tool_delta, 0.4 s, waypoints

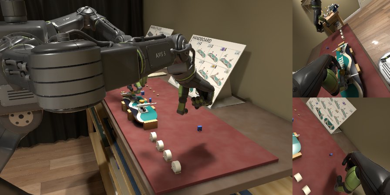R 129 294 637, -1 100 0, 77 0 64, 22, tips 17 21 107, 17 72 108, 7 43 74, -10 40 66, -22 39 60. L -54 347 950, 0 100 0, -53 0 85, 11, tips 18 -29 106, 17 -65 108, 6 -44 66, -10 -40 59, -22 -40 54. Base. Camera 425, 0 36 93, 100 1 0

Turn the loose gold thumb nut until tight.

R500500500500500500499t500500500i500500500m500500499r500500499l500500500 L502500499499500448501t499500500i500501500m500500507r500500506l501502505 B500500500
